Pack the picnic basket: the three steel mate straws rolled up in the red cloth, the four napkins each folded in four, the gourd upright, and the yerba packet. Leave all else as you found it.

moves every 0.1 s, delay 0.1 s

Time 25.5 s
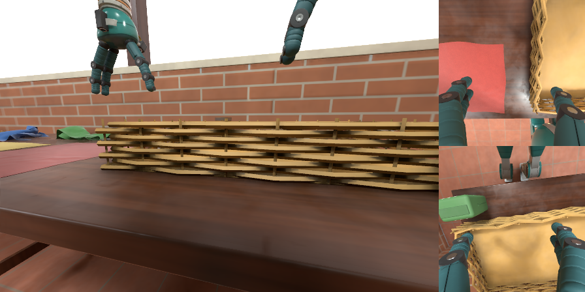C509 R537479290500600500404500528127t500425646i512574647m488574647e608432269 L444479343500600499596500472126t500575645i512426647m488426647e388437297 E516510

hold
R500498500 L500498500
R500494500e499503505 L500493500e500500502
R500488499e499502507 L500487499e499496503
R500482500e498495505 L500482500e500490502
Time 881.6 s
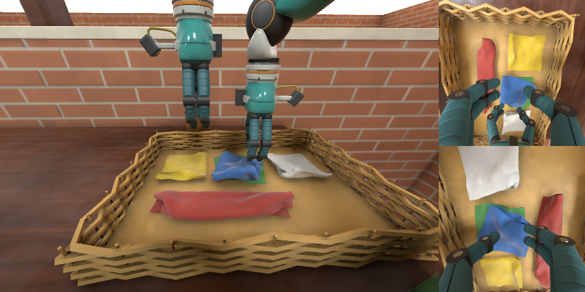C528 R519544327500600500501500400039t500471646i512528647m488527647e570446288 L490522325500600503494497600039t500529646i512473646m488473647e424464289 E500529

R498507501 L498499501
hold
R500500500
hold
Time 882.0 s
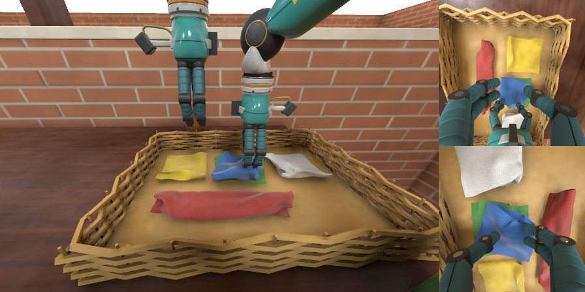C528 R518548327500600500501500400040t500471646i512528647m488527647e569449289 L489521325500600503494497600039t500529646i512473646m488473647e423464289 E500529

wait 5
R500502500
R501505500
R501508500499500499500
R501510500
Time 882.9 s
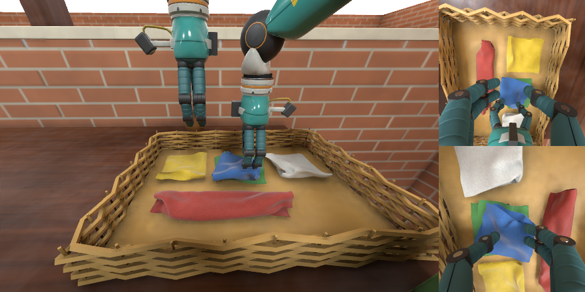C528 R518549327500600500501500400040t500471646i512528647m488527647e569450289 L489521325500600503494497600039t500529646i512473646m488473647e423464289 E500529

R501511500
R501510500
R501510500
R501510500
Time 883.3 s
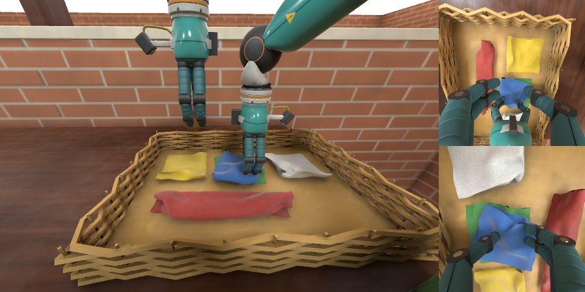C528 R518554327500600499502499400040t500471646i512528647m488527647e568453290 L489521325500600503494497600039t500529646i512473646m488473647e423464289 E500529

R501508500
R501506500
hold
hold
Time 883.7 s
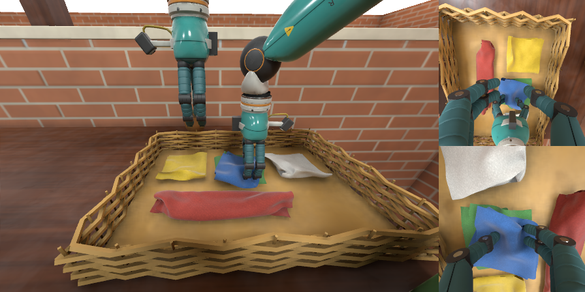C528 R519557327501600499501499400040t500471646i512528647m488527647e567455290 L489521325500600503494497600039t500529646i512473646m488473647e423464289 E500529

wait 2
R500501500
R500502500
R500503500
R500503500
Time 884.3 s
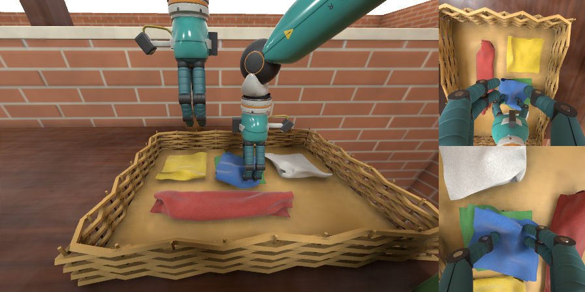C528 R519558327501600499501499400039t500471646i512528647m488527647e567455290 L489521325500600503494497600039t500529646i512473646m488473647e423464289 E500529

L500501500
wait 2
R500503500
hold
R500502500t500499500
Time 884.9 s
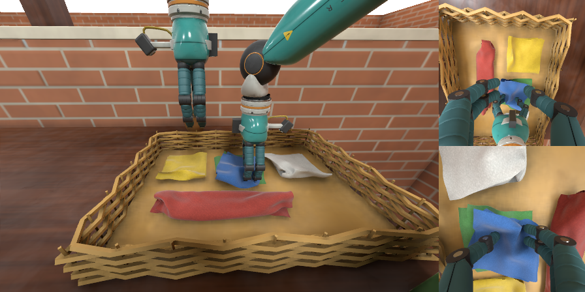C528 R519558327501600499502499400040t500471645i512528646m488527647e567456290 L489522325500600503494497600039t500529646i512473646m488473647e423464289 E500529

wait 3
R500496500
R500490500501499501500
R500482500
R500476500501500500500
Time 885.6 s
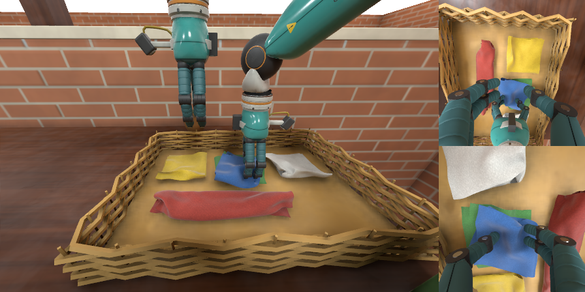C528 R519555327500600500502500400040t500471645i512528647m488527647e568454290 L489522325500600503494497600039t500529646i512473646m488473647e423464289 E500529

R501474500
R502475499500500500500t500499500i500501500m500502500
R504475499
R506476498t500498500i500502500m500502500
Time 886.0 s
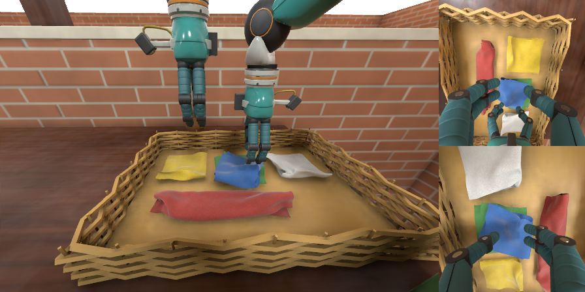C528 R520544327500600501502501400041t500470645i512528647m488528647e571447288 L489522325500600503494497600039t500529646i512473646m488473647e423464289 E500529

R510478495
R512479492t500498500i500502500m500502500
R514482491
R516484491t500498500i500502500m500502500
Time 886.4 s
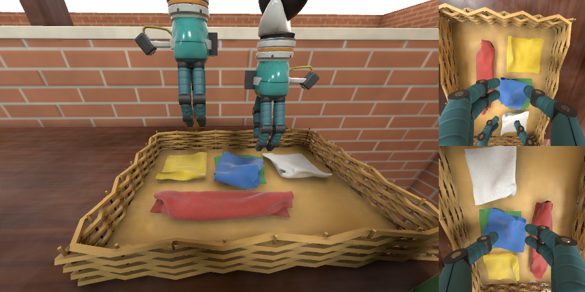C528 R524534324500600501502501400045t500468645i512530647m488530647e576440285 L489522325500600503494497600039t500529646i512473646m488473647e423464289 E500529

R518485489
R519486488i500502500m500502500
R519489488t500499500
R518490488t500499500
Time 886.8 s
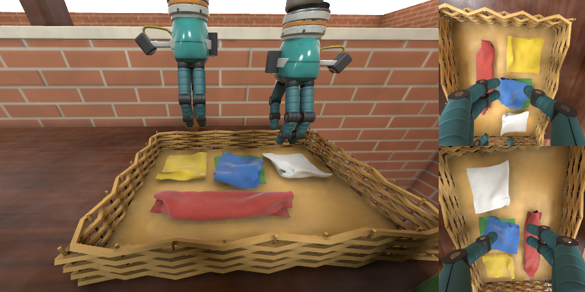C528 R532527320500600501502501400048t500467645i512532647m488532647e585434281 L489522325500600503494497600039t500529646i512473646m488473647e423464289 E500529

R515493490i500501500m500501500 L500500500
R511495493e509493492
R506498496
R502499499
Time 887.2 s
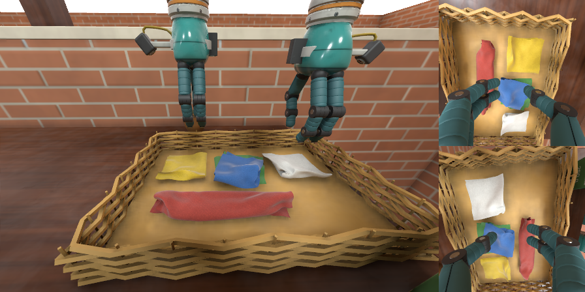C528 R538524316500600501502501400050t500466645i512533647m488533647e591431276 L489522325500600503494497600039t500529646i512473646m488473647e423464289 E500529

hold
hold
hold
hold
R496504504500501500500
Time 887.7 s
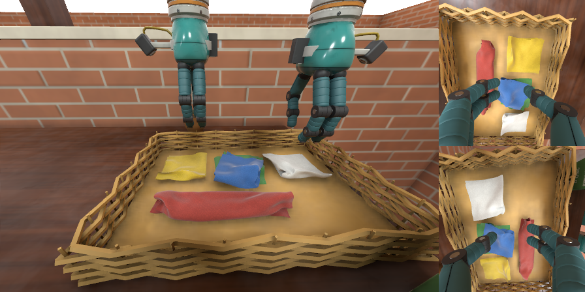C528 R538525316500600501502501400050t500466645i512533647m488533647e591430276 L489522325500600503494497600039t500529646i512473646m488473647e423464289 E500529

R491508508500502500500t500499500i500501500m500501500
R487514511500504500500
R484518514501505500500t500498500m500501500
R483521514501505500500t500499500i500501500m500501500
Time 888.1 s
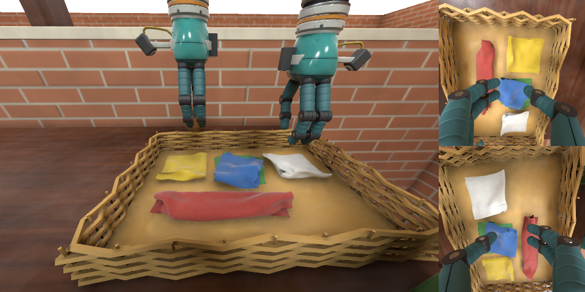C528 R535528319500600500499500400051t500466645i512533647m488533647e587433279 L489522325500600503494497600039t500529646i512473646m488473647e423464289 E500529

R483522512501506500500t500499500m500501500
R484524509501506500500t500499500i500501500m500501500
R485525507501506500500
R486526505501505500500
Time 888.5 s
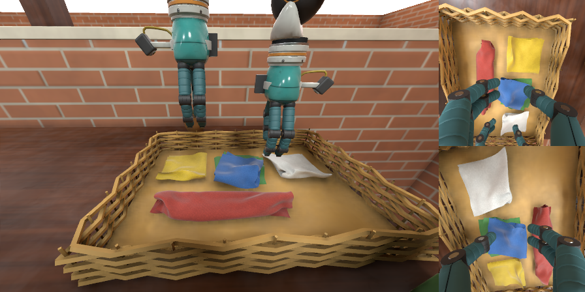C528 R527538324500600501490501400053t500465645i512534647m488534647e578440285 L489522325500600503494497600039t500529646i512473646m488473647e423464289 E500529

R488526503501505500500
R491522501501504501500
R495516500
R498508500500501500500
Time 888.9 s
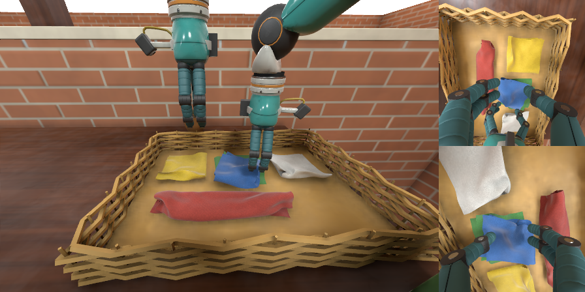C528 R522549325500600502483502402053t500464645i512534647m488534647e572447288 L489522325500600503494497600039t500529646i512473646m488473647e423464289 E500529

hold
hold
R500502500
R500505500
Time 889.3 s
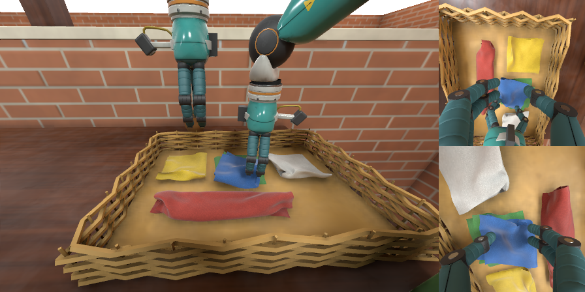C528 R521551325500600502482502402053t500464645i512534647m488534647e571449288 L489522325500600503494497600039t500529646i512473646m488473647e423464289 E500529

R500508500
R500509500501500500500
R500510500
R500510500
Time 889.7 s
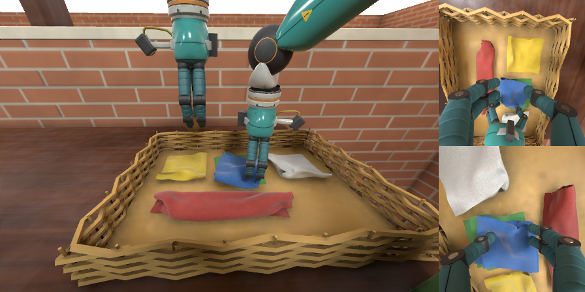C528 R521554325500600503482503402053t500464645i512534647m488534647e570450289 L489522325500600503494497600039t500529646i512473646m488473647e423464289 E500529

R500508500
R500506500
hold
hold
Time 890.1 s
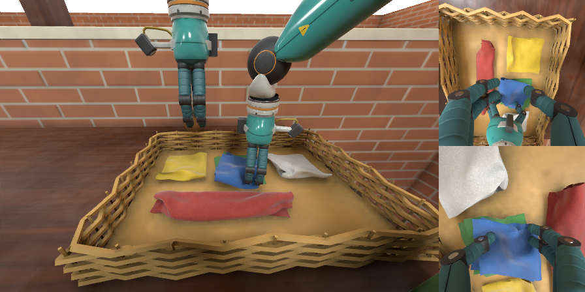C528 R522558325500600503482503402053t500464645i512534647m488534647e570453289 L489522325500600503494497600039t500529646i512473646m488473647e423464289 E500529

hold
hold
R500501500
R500503500
R500503500
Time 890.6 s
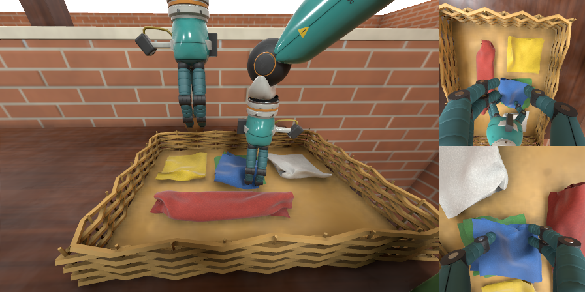C528 R522558325500600503482503402053t500464645i512534647m488534647e570453289 L489522325500600503494497600039t500529646i512473646m488473647e423464289 E500529

R500503500
hold
Ri500501500
Rm500501500
R500503500t500499501
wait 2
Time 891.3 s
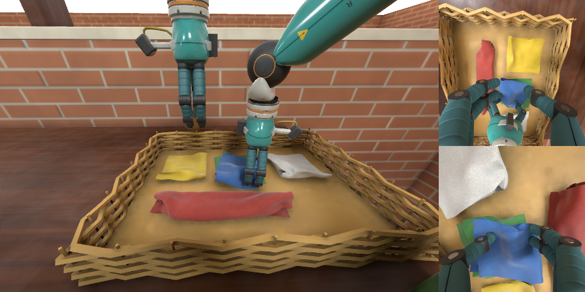C528 R521559325500600503482503402054t500465645i512535646m488535646e570453290 L489522325500600503494497600039t500529646i512473646m488473647e423464289 E500529

hold
Rt500498500i500501500m500501500
R500503500t500496500i500503500m500503500
R500502501t500497500i500502500m500502500
R500502502t500494500i500505500m500505500
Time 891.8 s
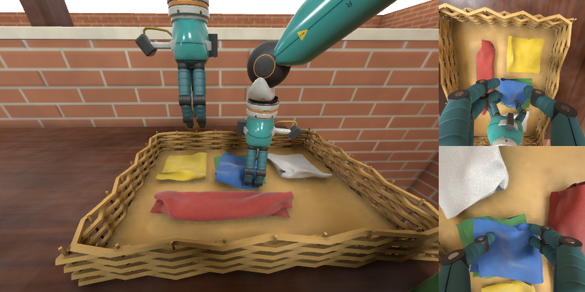C528 R521559326500600503482503402056t500464645i512536646m488536646e570453290 L489522325500600503494497600039t500529646i512473646m488473647e423464289 E500529

R500502502t500496501i500503501m500503501
R501502502t500492500i500506500m500507500
R501503502t500494500m500504500
R501503502t500492499i500508500m500508500
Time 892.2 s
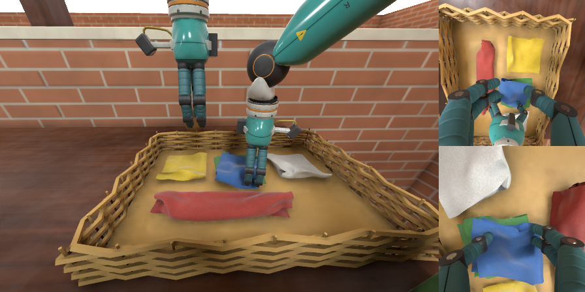C528 R522559326500600503482503402064t500459646i512540646m488540646e570454290 L489522325500600503494497600039t500529646i512473646m488473647e423464289 E500529

Rt500494500
R500502501t500493500i500507500m500508500
R501503501t500494500i500507500m500507500
R501503501t500495500i500507500m500507500
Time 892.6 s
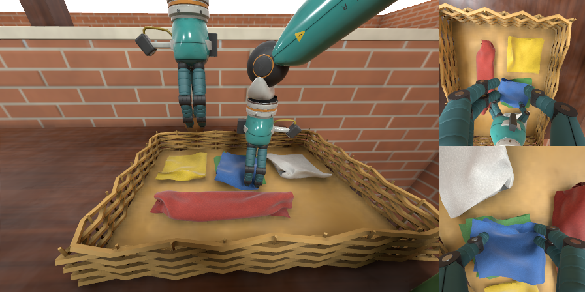C528 R522559327500600503482503402077t500452645i512545646m488546646e569454290 L489522325500600503494497600039t500529646i512473646m488473647e423464289 E500529

R501503501
R501503501t500501500i500501500m500501500
Rt500508500i500494500m500494500
Rt500514500i500489500m500489500
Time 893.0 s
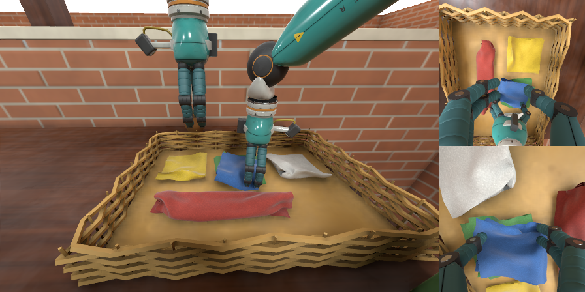C528 R522559328500600503482503402082t500450645i512548646m488549646e569455290 L489522325500600503494497600039t500529646i512473646m488473647e423464289 E500529

Rt500516499i500487500m500487500
Ri500490500m500490500
Rt500509499i500491500m500491500
Ri500493500m500493500
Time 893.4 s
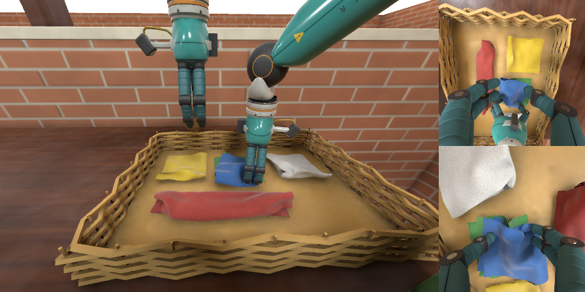C528 R522559328500600503482503402056t500465645i512537646m488537646e569455290 L489522325500600503494497600039t500529646i512473646m488473647e423464289 E500529

Rt500503500
hold
hold
Rt500501501
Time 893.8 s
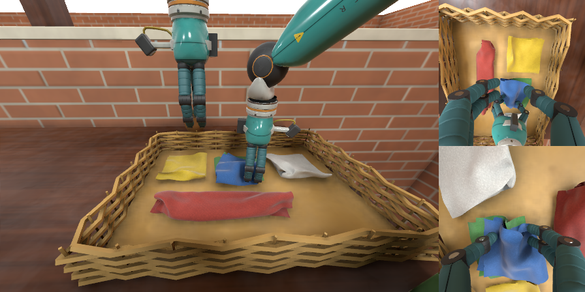C528 R522559328500600503482503402049t500467645i512532646m488533646e569455290 L489522325500600503494497600039t500529646i512473646m488473647e423464289 E500529

Rt500500501m500499500
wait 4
Ri500499500
R500500500500500500500
R500498500t500499500i500500501m500501500
R501496500m500500501
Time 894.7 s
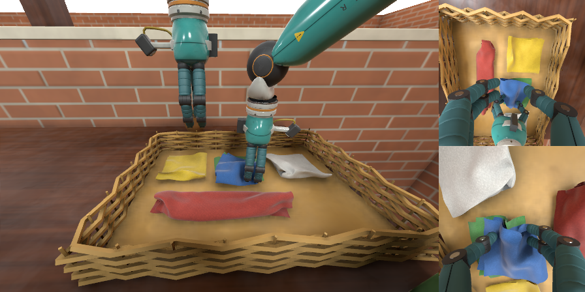C528 R522558328500600504482504402049t500467645i512532646m488532646e569454290 L489522325500600503494497600039t500529646i512473646m488473647e423464289 E500529

R501490500499500500500i500501500
R501484500
R502482501
R503482501t500501500i500499500m500499499
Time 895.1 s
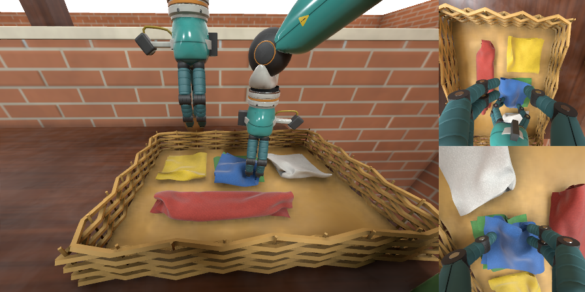C528 R522553328500600503482503402050t500466645i512533647m488533647e571452289 L489522325500600503494497600039t500529646i512473646m488473647e423464289 E500529

R505482502500498499500
R506482503501495499500m500499500
R508483504501493500500t500502500i500498500m500498500
R509484505501493500500t500501500i500499500m500499500
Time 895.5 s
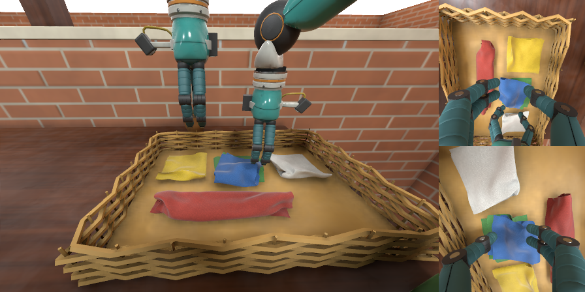C528 R524545329501600504487504401048t500467645i512532647m488532647e573447288 L489522325500600503494497600039t500529646i512473646m488473647e423464289 E500529

R509488505500494499500t500503500i500498500m500498500
R507492503500495499500t500501500i500499500m500499500
R504495502m500500501
Rm500501500
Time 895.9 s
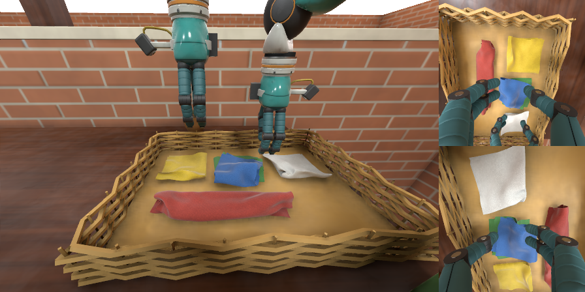C528 R528540331501600505495505400045t500469645i512530647m488530647e577444286 L489522325500600503494497600039t500529646i512473646m488473647e423464289 E500529

hold
hold
R502500501500496500500t500501500i500499500m500499500 L501501497500497499500
R504500503499492500500t500501500i500499500m500499500 L501501493500493498500t500499500m500501500
R505500504498489500500t500504499i500497499m500497499 L502502490500489497500t500496499i500503500m500503499
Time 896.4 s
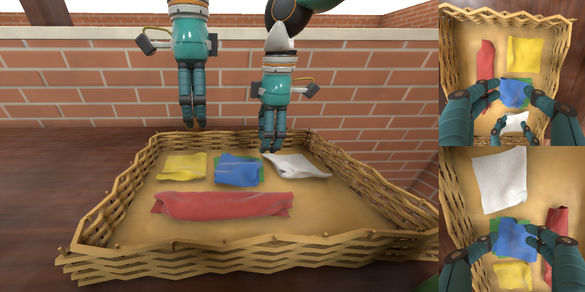C528 R528540331501600505498505400045t500469645i512530647m488531647e578444286 L489522325500600503492497600039t500529646i512473646m488473647e422464289 E500529

R506500505497486499500t500503500i500497500m500497500 L503503487500486496500t500497500m500503500
R507499505497485499500t500502500i500498500m500498500 L504504487500485496500t500497500i500502500m500502500
R506499504498484499500t500506499i500495499m500495499 L505505488500485497500t500494498i500505499m500505499
R506500504498484499500t500501500i500499500m500499500 L506505489500485497500t500498500i500501500m500501500
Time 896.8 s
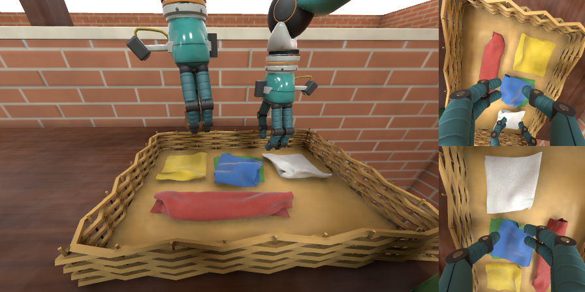C528 R531539333501600501518501402039t500472645i512528646m488528646e579447286 L490523320505600504473497596033t500525645i512475646m488475647e419466288 E500529

R505500504497485499500t500504500i500497500m500497500 L506505489500485496500t500495499i500504499m500504499
R504500504497485499500t500501501m500498501 L506506491500485496500t500501501i500500501m500500501
R503500504498484499500t500502500i500499500m500499500 L507506492500485496500t500497500i500503500m500503500
R502500503498484499500t500506498i500495499m500495499 L508506493500486496500t500500501i500502501
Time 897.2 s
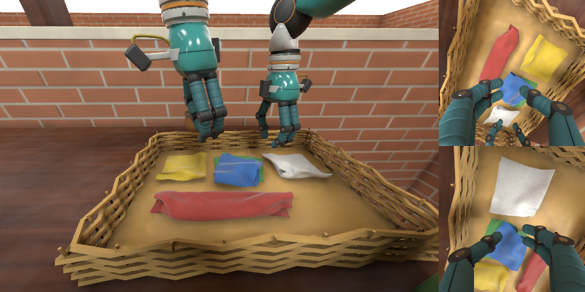C528 R533539335503600497541497409032t500476645i512525646m488525646e579449287 L493525315509599506451499587026t500521645i512478646m488478646e417468288 E500529

R502500502497485499500t500503500i500496500m500496500 L508506495500486496500t500498500i500502500
R501501501497485499500i500497501 L509507496500485496500t500494498i500505499m500505499
R501500501498484499500t500501500i500500501m500499500 L509507497500485496500t500499500i500501500m500500501
R500500501499484498500t500501500i500498500m500498500 L510507499500486495500t500497499i500503499m500502499
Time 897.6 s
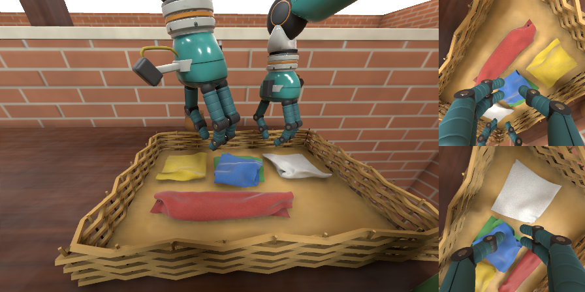C528 R534539336505600494561492421025t500479645i512521646m488521646e578452288 L497528313513599508433503574021t500519645i512481646m488481646e418471288 E500529

R499501500499485497500t500502500 L511507500501488493500t500500501i500502500m500502500e498506499
R497502500499485497500t500505499i500495499m500495499 L512508500501489491500i500501500m500502500
R497502500500485496500t500501500i500499500m500499500 L513508501501488491500t500496499i500503499m500504499
R497503500500485496500t500502500i500498500m500498500 L514508502501488491500t500501500i500499500m500499500
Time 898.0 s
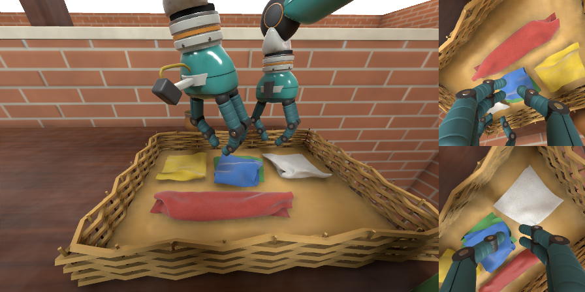C528 R534540336510599494578489438021t500481645i512519646m488519646e575453289 L502531313521597513420510559017t500517645i512483646m488483646e417474287 E500529

R496503500500484497500t500501501i500498501e490499501 L516508502502488491500t500497500i500502500m500502500
R495505500500484497500t500500501i500499500e490499501 L516510503502488491500t500499501i500501501m500501501
R495505500500485496500t500505499i500496499m500496499 L516511504501489491500t500499500i500500501m500500501
R495508498499485496500t500503500i500496500m500496500 L516513504501489492500t500495498i500504499m500504499
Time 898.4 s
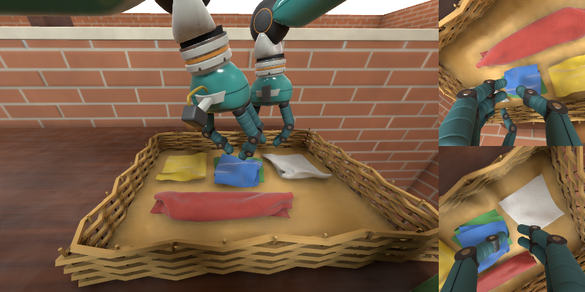C528 R532541336516599498590485459017t500483645i512517647m488517646e571453289 L509535314531593520412520544013t500515645i512484646m488485646e418480286 E500529

R495506499499485497500t500503499i500497500m500499500 L515511505502488492500t500500501i500502500m500501500
R495506499500485497500t500501501m500499501 L515513504502488491500t500498499i500502499m500502499
R496508499500485497500t500501500 L513515505501489491500t500500502i500501501m500502501
R495511499500487497500t500504499i500496499m500496499 L511518507501491493500t500499500i500501500m500501500
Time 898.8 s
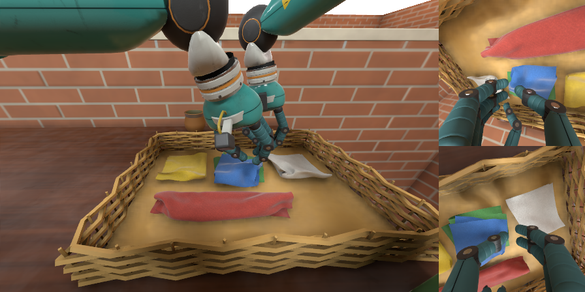C528 R530544336521598501596479481011t500486645i512513646m488514646e568454290 L516541316538588528409531528010t500513645i512486646m488486646e420488286 E500529

R495514498500491498500t500499500i500500501m500499500 L510520508501493495500t500495498i500504499m500504499
R497514497500496499500t500504499i500497499m500497499 L507519507501496497500t500499500i500501500m500501500
R499511497t500500501i500499501m500499501 L504515506t500496499i500503499m500504499
R499506498t500502499i500497499m500498499 L502508503t500502502i500500501m500500501
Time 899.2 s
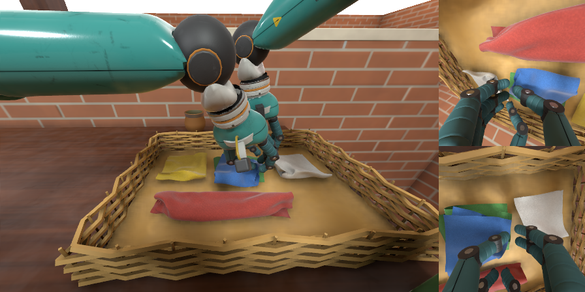C528 R528549335524597504597476495007t500488644i512512646m488512646e565457290 L520549319542585533409537519004t500510644i512489646m488489646e423496284 E500529

Rt500499501i500500501m500499500 L500503501500500500500t500498500i500502500m500502500
R500501500t500499501 Lt500503501i500500501m500499501
Rm500500501
hold
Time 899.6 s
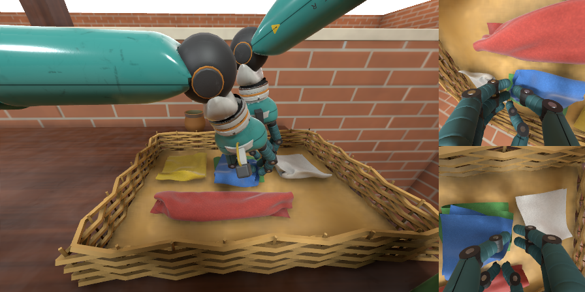C528 R528551334524597504597476494006t500489645i512511647m488511646e565458290 L521551320542585533409538519003t500510645i512490646m488490646e424497283 E500529

R500501500 L500502500
R500504500 L500504500
R500507500 L500506500
R500508500 L500508500
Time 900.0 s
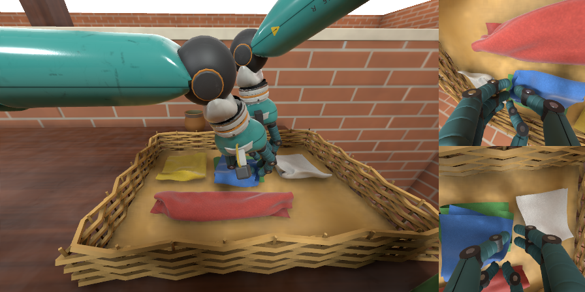C528 R528552334524597504597476494006t500488645i512511647m488511647e565458291 L521552320542585533409538519006t500512645i512489647m488490647e424498283 E500529

R500509500500499500500 L500509500
R500509500 L500508500
R500507500 L500507500
R500505500 L500505500499501500500
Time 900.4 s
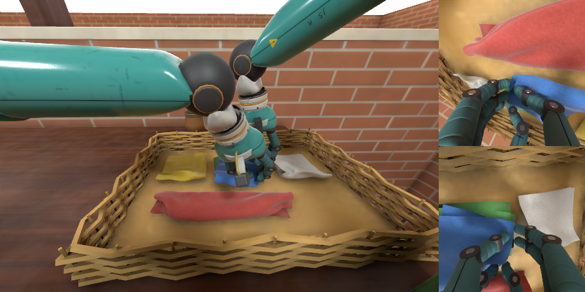C528 R528556334524597504597476495006t500488645i512511647m488511647e564461291 L521556320542585533409538519006t500512645i512489647m488490647e424500282 E500529

R500503500 L500503500
L500501500500500500500
L500500500
hold
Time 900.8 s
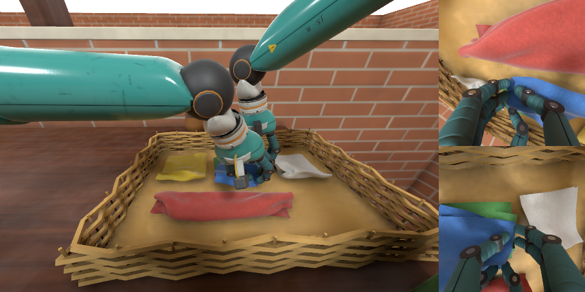C528 R528557334524597504597476495006t500488645i512511647m488511647e564462291 L520557320542585532409538519006t500512645i512489647m488490647e424500282 E500529

Rt500499500
R500501500 L500501500
hold
R500501500
hold
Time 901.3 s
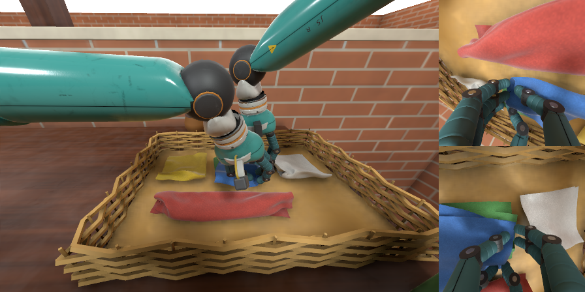C528 R528557334524597504597476495006t500489645i512511647m488511647e564462291 L520557320542585532409538519006t500512645i512489647m488490647e424500282 E500529

R500502500 L500501500
Rt500498501
L500501500
hold
L500501500
hold
Rt500497502
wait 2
L500501501
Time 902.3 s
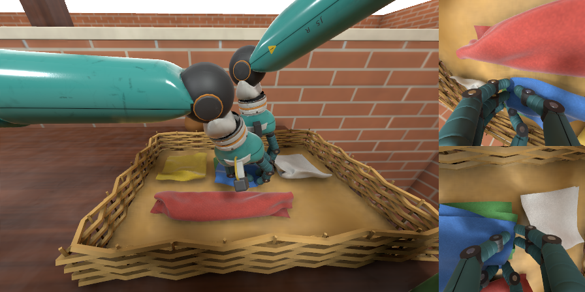C528 R528558334524597504597476495005t500489645i512511647m488511647e564462291 L520558320542585532409538519006t500512645i512489647m488490647e424501282 E500529

Rt500496502
L500501500
Rt500496501 L500502500
Rt500496501
hold
Lt500501501
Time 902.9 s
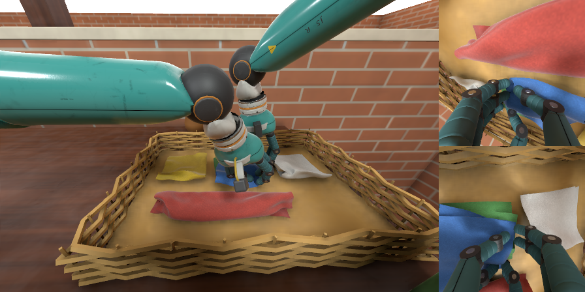C528 R528558334524597504597476495006t500488645i512511647m488511647e564462291 L520558320542585532409538519005t500511645i512489647m488489647e424501282 E500529

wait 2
Rt500496502 Lt500502501
R500501501
R501502502
R501502504t500496501 Lt500503501
R500501505
R500502506t500496501
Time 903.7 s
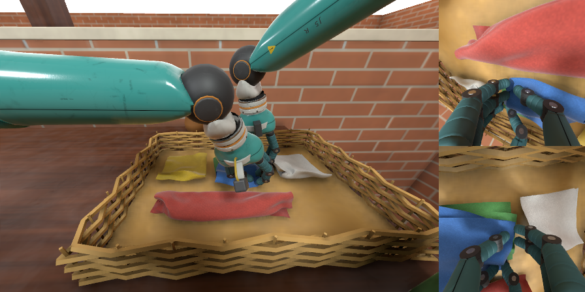C528 R528557335524597504597476495007t500488646i512511647m488511647e563463291 L520558320542585532409538519005t500511645i512489647m488489647e424501282 E500529

R501502506
R501501506
R501502506 Lt500503502
R501502506
